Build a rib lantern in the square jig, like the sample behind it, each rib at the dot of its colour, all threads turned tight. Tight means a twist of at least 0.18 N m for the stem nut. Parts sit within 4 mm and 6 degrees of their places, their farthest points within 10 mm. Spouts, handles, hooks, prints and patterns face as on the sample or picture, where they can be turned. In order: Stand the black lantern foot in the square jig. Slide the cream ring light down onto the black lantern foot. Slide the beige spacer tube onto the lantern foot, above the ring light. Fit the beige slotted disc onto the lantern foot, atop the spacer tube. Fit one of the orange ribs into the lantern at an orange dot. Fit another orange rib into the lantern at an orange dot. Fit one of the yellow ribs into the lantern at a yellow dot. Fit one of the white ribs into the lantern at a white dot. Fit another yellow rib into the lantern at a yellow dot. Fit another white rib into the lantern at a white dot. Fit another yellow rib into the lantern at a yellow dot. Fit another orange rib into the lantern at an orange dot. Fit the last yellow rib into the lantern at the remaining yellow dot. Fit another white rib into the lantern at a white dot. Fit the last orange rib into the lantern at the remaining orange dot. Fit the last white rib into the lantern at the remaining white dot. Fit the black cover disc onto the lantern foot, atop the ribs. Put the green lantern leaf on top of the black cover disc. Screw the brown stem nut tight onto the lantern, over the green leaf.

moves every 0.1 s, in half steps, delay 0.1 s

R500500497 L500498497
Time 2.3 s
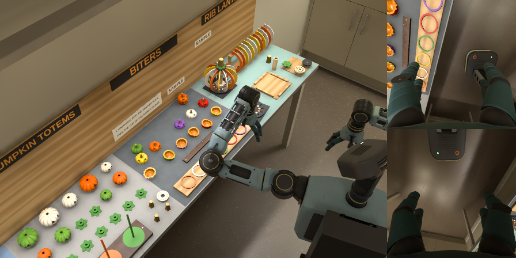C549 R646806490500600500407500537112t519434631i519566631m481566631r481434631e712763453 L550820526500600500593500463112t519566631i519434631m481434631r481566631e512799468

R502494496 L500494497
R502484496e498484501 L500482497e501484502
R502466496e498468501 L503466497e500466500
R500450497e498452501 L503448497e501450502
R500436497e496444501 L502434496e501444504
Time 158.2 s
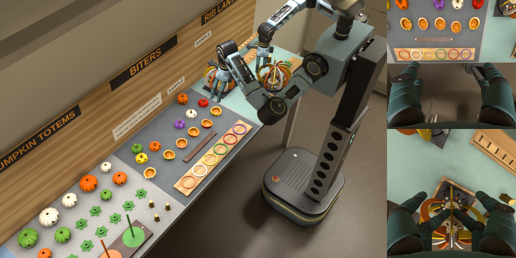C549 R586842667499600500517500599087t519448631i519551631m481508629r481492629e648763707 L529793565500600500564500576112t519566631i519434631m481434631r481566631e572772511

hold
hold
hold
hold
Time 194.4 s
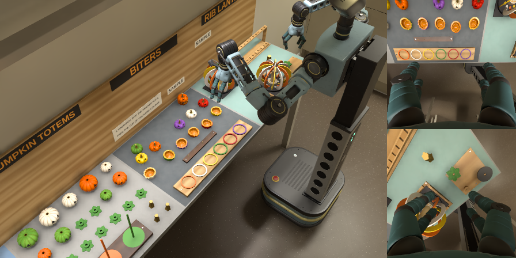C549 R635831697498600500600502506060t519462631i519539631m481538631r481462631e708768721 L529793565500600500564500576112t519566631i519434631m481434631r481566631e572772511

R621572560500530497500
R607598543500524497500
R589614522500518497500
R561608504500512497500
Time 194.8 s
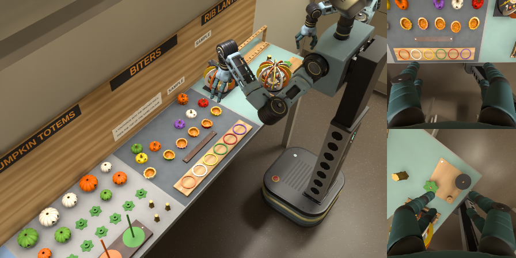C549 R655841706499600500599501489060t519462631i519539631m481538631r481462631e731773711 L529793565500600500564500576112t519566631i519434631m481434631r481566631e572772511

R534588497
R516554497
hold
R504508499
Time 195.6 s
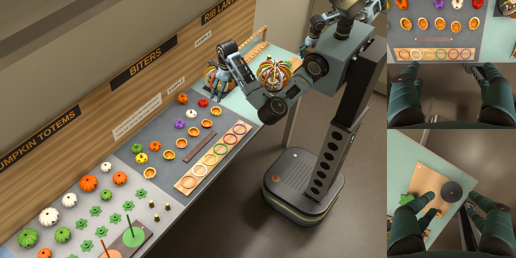C549 R663858707500600500599500484060t519462631i519539631m481538631r481462631e734774708 L529793565500600500564500576112t519566631i519434631m481434631r481566631e572772511

hold
hold
R500498500
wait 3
R502500499
hold
hold
R503526500
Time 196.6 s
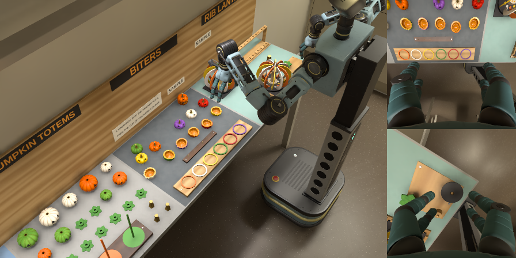C549 R663858707500600500599500484060t519462631i519539631m481538631r481462631e734774709 L529793565500600500564500576112t519566631i519434631m481434631r481566631e572772511

R503552503
R503570503
R501566502
R503544500501500502500
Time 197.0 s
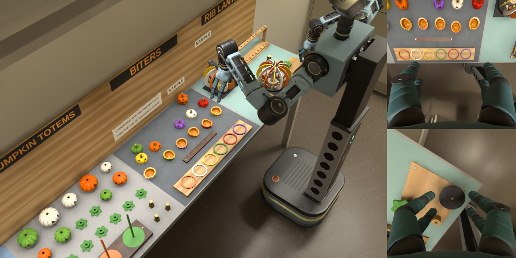C549 R663866707500600500599499484060t519462631i519539631m481538631r481462631e731775711 L529793565500600500564500576112t519566631i519434631m481434631r481566631e572772511

R504522499
hold
hold
hold
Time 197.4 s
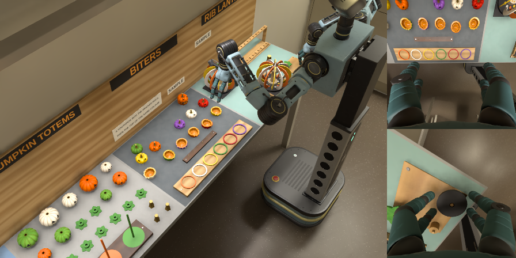C549 R663870708500600500599500484060t519462631i519539631m481538631r481462631e729776712 L529793565500600500564500576112t519566631i519434631m481434631r481566631e572772511

hold
Rt500512500i500488500m500488500r500512500
hold
Rt500503500i500496500m500497500r500503500
Rt500503499i500494499m500493499r500506499
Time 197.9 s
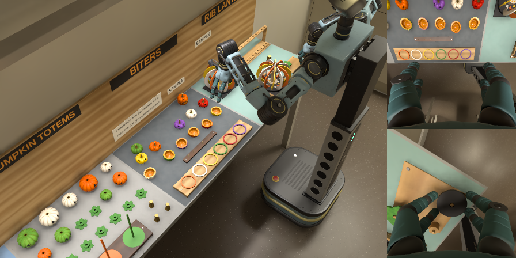C549 R663870708500600500599500484045t519470631i519531631m481531631r481469631e729776712 L529793565500600500564500576112t519566631i519434631m481434631r481566631e572772511

Rt500507498i500489497m500487497r500511497
Rt500511497i500484496m500482496r500516496
R502490499i500487497
R502474499
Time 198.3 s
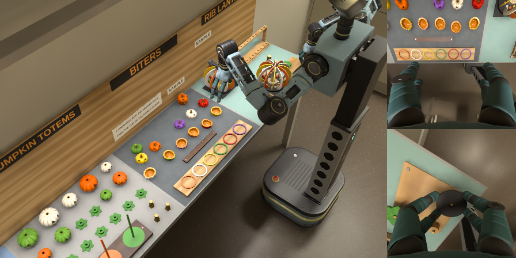C549 R663870708500600500599500484039t519471631i519527630m481529631r481473631e729776712 L529793565500600500564500576112t519566631i519434631m481434631r481566631e572772511

R494452492
R480430483500498500500m500484496
R458412472500494500500
R437402462500492500500
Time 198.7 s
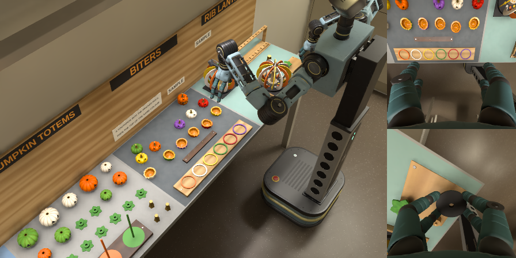C549 R662864707500600500599500484037t519473630i519526630m481529631r481473631e731775711 L529793565500600500564500576112t519566631i519434631m481434631r481566631e572772511

R419398453500490500500e433484541 Le500502500
R407400445500488500500e408476552
R405402436500488500500e389468549
R409404423499486498500e378462545
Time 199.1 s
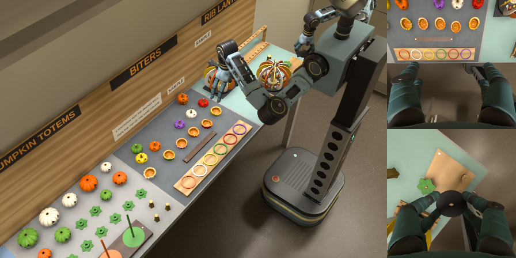C549 R650847700499600501599501489037t519473630i519526630m481529631r481473631e722773716 L529793565500600500564500576112t519566631i519434631m481434631r481566631e572772512

R414404416499486498500
R411406413498486501500
R405412415498486501500
R398420416498486501500e353452496
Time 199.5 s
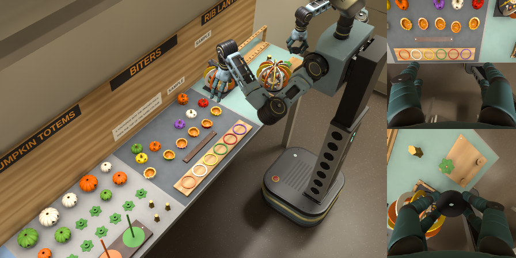C549 R635831687500600501600500497036t519473630i519526630m481529631r481473631e701767722 L529793565500600500564500576112t519566631i519434631m481434631r481566631e572772512

R394434417498486501500e351456482
R391454417498486501500e352466467
R402488423498488501500e370486463
R422532438498490501500e395510465
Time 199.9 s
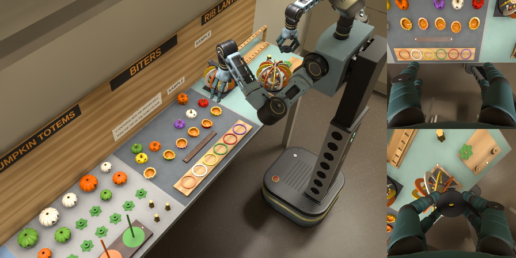C549 R617820673500600501600500505036t519473630i519526630m481529631r481473631e677759720 L529793565500600500564500576112t519566631i519434631m481434631r481566631e572772512

R448560457e431524477
R474570478
R491556492
R499534498500498503500
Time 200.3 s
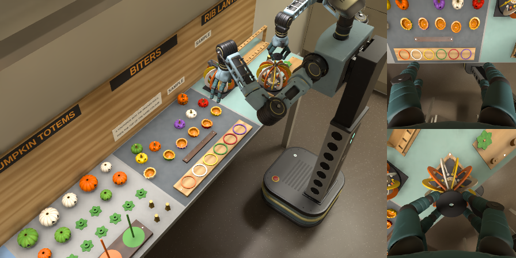C549 R606826664501600500600499509036t519473630i519526630m481529631r481473631e662761715 L528793565500600500564500576112t519566631i519434631m481434631r481566631e572772512

hold
hold
R502500499498500501500
Rt499507499i501489497m501483495r501514496
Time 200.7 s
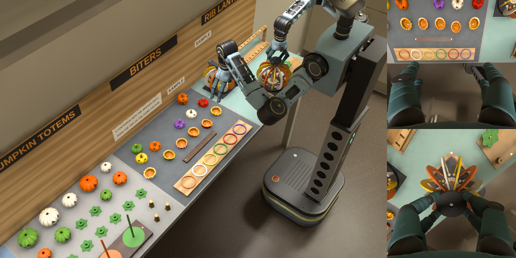C549 R605831664500600500599500510036t519473630i519526630m481529631r481473631e661764715 L529793565500600500564500576112t519566631i519434631m481434631r481566631e572772512

hold
hold
Ri501489497m501484496r501514496
hold
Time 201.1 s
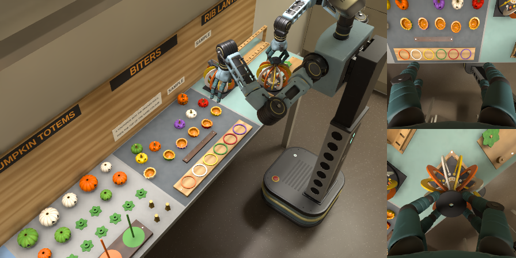C549 R605831664500600500600500510036t519473630i519525630m481529631r481473631e661764716 L529793565500600500564500576112t519566631i519434631m481434631r481566631e572772512

R504500502
Ri501489497m501486496r501514496
Ri501489497m501487496r501514496
Ri501488497m501487496r501513496
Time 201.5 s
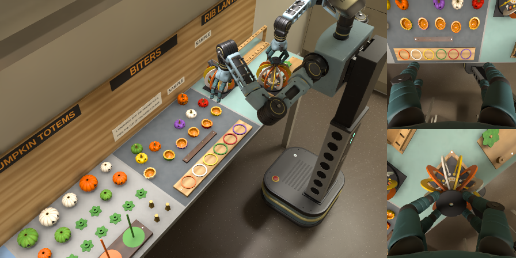C549 R605831664500600500600500510037t519473630i519526630m481527630r481473630e661764716 L529793565500600500564500576112t519566631i519434631m481434631r481566631e572772512

Ri501488497m501487497r501513497
Ri501488497m501487497r501513497
Ri501488497m501487497r501513497
R504498499i501488497m501487497r501513497
Ri501488497m501487497r501513497
R506502498i501488497m501487497r501513497
R504506499i501488497m501487497r501513497
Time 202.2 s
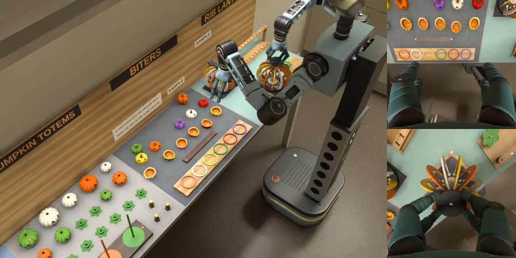C549 R605831664500600500600500510037t519473630i519526630m481527630r481473630e661764716 L529793565500600500564500576112t519566631i519434631m481434631r481566631e572772512

R504510499i501488497m501487497r501513496
R503512500i502488497m502488497r502513496
R503514500i502488497m502488497r502513496
R503514500i502488497m502488497r502513497
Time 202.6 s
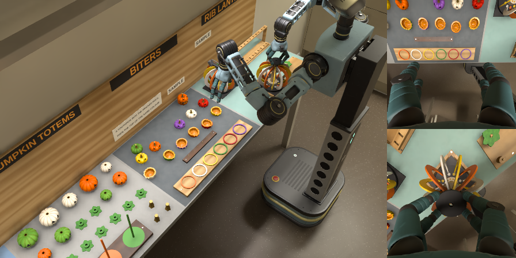C549 R606832664500600500600501510037t519473630i519526630m481527630r481473630e661764716 L529793565500600500564500576112t519566631i519434631m481434631r481566631e572772512

R503514500i502488497m502487497r502513497
R503514500i502488497m502487497r502513497
R503514500i502488497m502488497r502513497
R503514500i502488497m502488497r502513497
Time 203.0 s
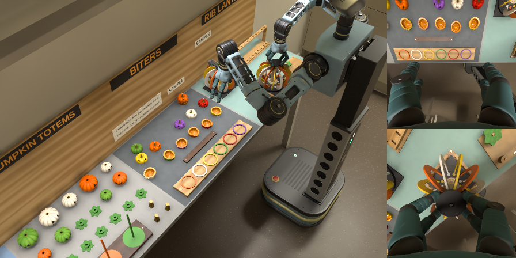C549 R606835664500600500600500510037t519473630i519526630m481527630r481473630e661766716 L529793565500600500564500576112t519566631i519434631m481434631r481566631e572772512

R503510500i502488497m502488497r502513497
R503506500i502488497m502488497r502513497
Ri502488497m502488497r502513497
Ri502488497m502488497r502513497
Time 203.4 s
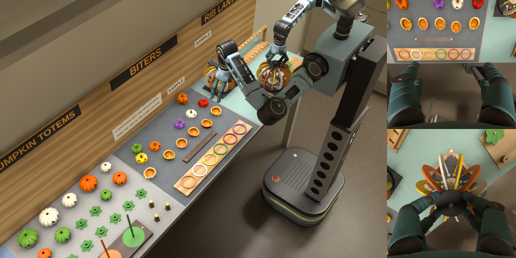C549 R606837664500600500600500510037t519473630i519526630m481527630r481473630e661767716 L529793565500600500564500576112t519566631i519434631m481434631r481566631e572772512

Ri502488497m502488497r502513497
R503500500i502488497m502488497r502513497
Rt499505499i501491498m501491498r501510498
Rt500502500i501497500m501497500r501503500
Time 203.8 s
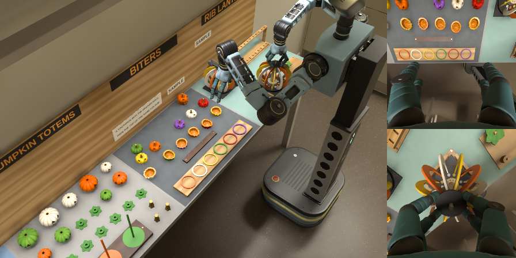C549 R606837664500600500600500510037t519473630i519526630m481527630r481473630e661767716 L529793565500600500564500576112t519566631i519434631m481434631r481566631e572772512

Rt500499500i500501500m500501500r500499500
Rt500497500i500503500m500503500r500497500
Rt500495500i500504500m500504500r500496500
hold
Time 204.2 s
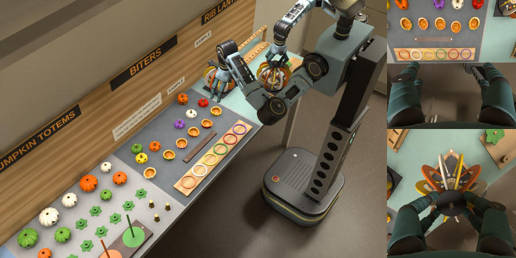C549 R606837664500600500600500510043t519470631i519529631m481530630r481470631e661767716 L529793565500600500564500576112t519566631i519434631m481434631r481566631e572772512

hold
Ri500502500m500502500r500498500
Rt499499500i500502500r500498500
Ri500502500m500502500
R503496500
R503482500
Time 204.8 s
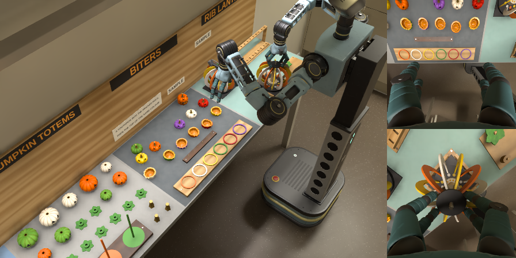C549 R606837664500600500600500510050t519467631i519533631m481533630r481467631e661767716 L529793565500600500564500576112t519566631i519434631m481434631r481566631e572772512

R503464500r500499500
R506446500
R507436505
R518436521500504500500e528468508
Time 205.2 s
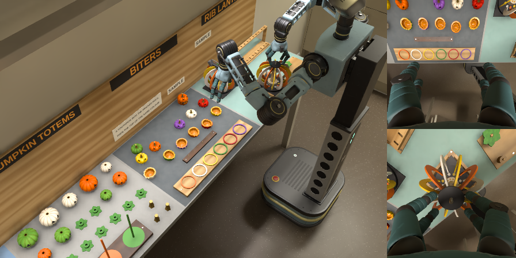C549 R606831664499600500600501510050t519467631i519533631m481533630r481467631e661765716 L529793565500600500564500576112t519566631i519434631m481434631r481566631e572772512

R532448544500508500500e552474519
R552480574500514500500e585490530
R568514597500518500500e611512535
R578548612500522500500e622530530
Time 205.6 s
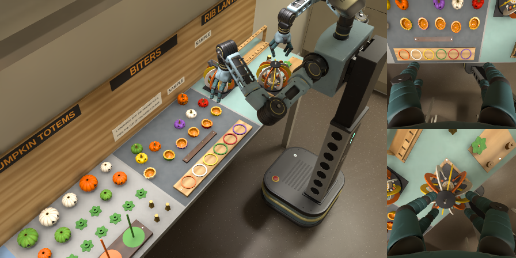C549 R611824672499600500600501505050t519467631i519533631m481533630r481466631e669761719 L528793565500600500564500576112t519566631i519434631m481434631r481566631e572772512

R581570612500522497500e620536522
R579586609500522497500
R573596603502520499500
R564608592502518499500
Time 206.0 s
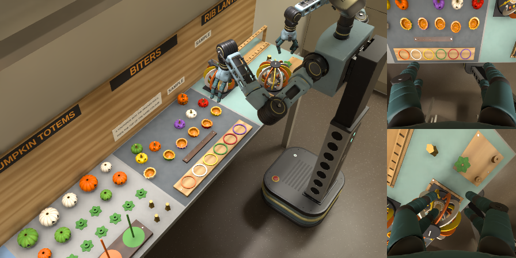C549 R624835691499600499600501492050t519467631i519533631m481533630r481466631e690766723 L529793565500600500564500576112t519566631i519434631m481434631r481566631e572772512

R556614579503514500500
R539604553502510499500
R524584532
R513552512
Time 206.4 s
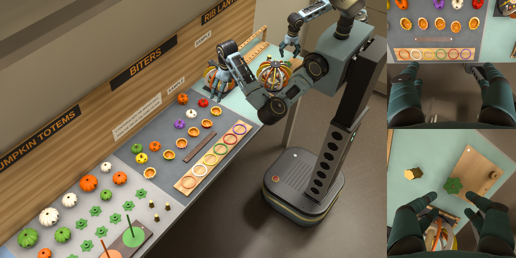C549 R632853703500600499599500484050t519467631i519533631m481533630r481466631e702773722 L529793565500600500564500576112t519566631i519434631m481434631r481566631e572772512

hold
hold
hold
hold
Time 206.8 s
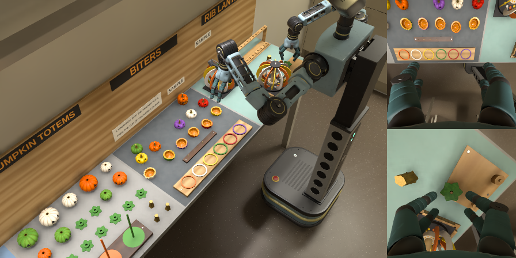C549 R633858704500600500599500484050t519467631i519533631m481533630r481466631e702775722 L529793565500600500564500576112t519566631i519434631m481434631r481566631e572772512

hold
R503528503t500495500i500505500m500505500r500495500
R502554506e483514501
R504570505e476516502
R503566503501500502500e477518501
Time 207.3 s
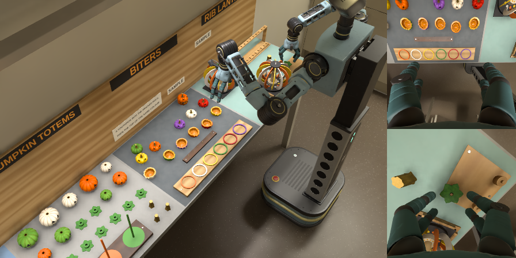C549 R633862704500600500599500484057t519463631i519536631m481536630r481463631e701776722 L529793565500600500564500576112t519566631i519434631m481434631r481566631e572772512

R503544500
hold
R503506500m500500501
hold
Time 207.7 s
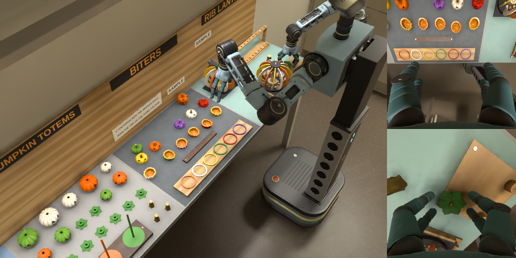C549 R633870705500600500599500484060t519462631i519538631m481538630r481462631e698779722 L529793565500600500564500576112t519566631i519434631m481434631r481566631e572772512

hold
hold
Rt500512501i500488501m500488500r500512501
hold
Rt500512500i500488500m500488499r500512500
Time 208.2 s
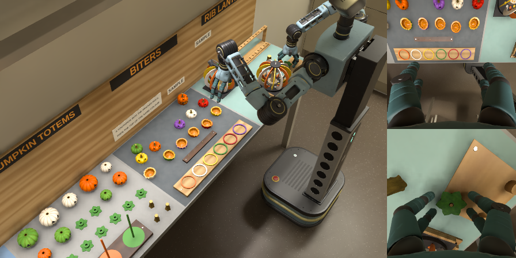C549 R633871705500600500599500484055t519464631i519536631m481536631r481464631e698779722 L529793565500600500564500576112t519566631i519434631m481434631r481566631e572772512

Rt500502499i500497499m500496499r500503499
Rt500506498i500491498m500491498r500509498
Rt500502500i500498500m500498500r500502500
Rt500505500i500493499m500494499r500507499
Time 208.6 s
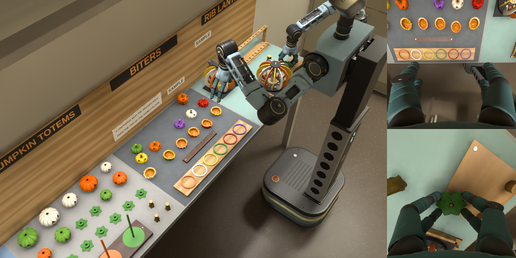C549 R633870705500600500599500484035t519475630i519525631m481525631r481474631e698779722 L529793565500600500564500576112t519566631i519434631m481434631r481566631e572772512

Rt500507498i500488497m500489497r500512497
R502490499t500508497i500486496m500487496r500514496
R502474499t500508498
R502448499m500488497
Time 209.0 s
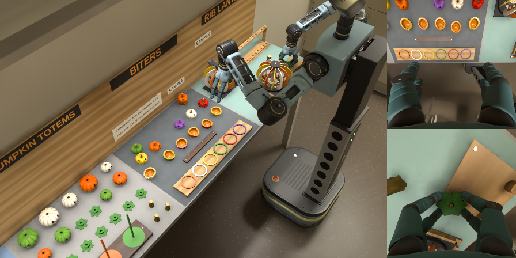C549 R633870705500600500599500484031t519477630i519524631m481524630r481476631e698779722 L529793565500600500564500576112t519566631i519434631m481434631r481566631e572772512

R502422499
R499396496
R495372491
R485364476500498500500
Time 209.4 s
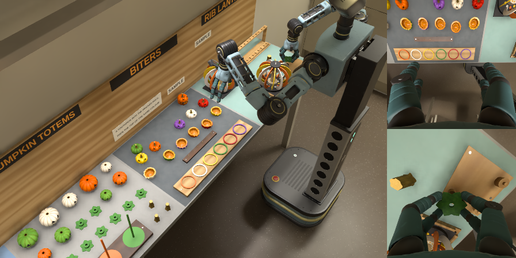C549 R633859705499600500599501483031t519477631i519524631m481524630r481476631e702775722 L529793565500600500564500576112t519566631i519434631m481434631r481566631e572772512

R470368452499494498500e474456503
R454382426499492498500e437454506
R440398407499490498500e407456505
R434410396499490498500e388456497
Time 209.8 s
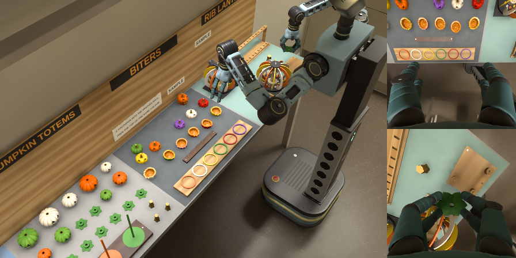C549 R629837698499600500599501486031t519477631i519524631m481524630r481476631e700768723 L529793565500600500564500576112t519566631i519434631m481434631r481566631e572772512

R429418390500490500500e379456490
R429430387500490500500e371460478
R427448386500490500500e372464469
R435484395497492500500
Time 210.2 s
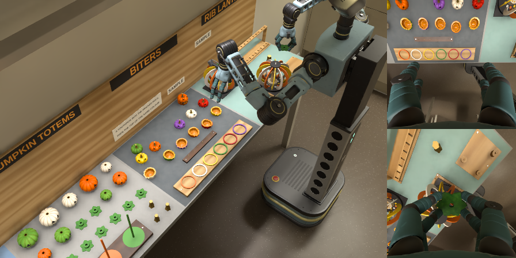C549 R617823681500600501600500491031t519477631i519524631m481524630r481476631e681761722 L529793565500600500564500576112t519566631i519434631m481434631r481566631e572772512

R446526414498492501500
R464556442
R481566469
R494554487
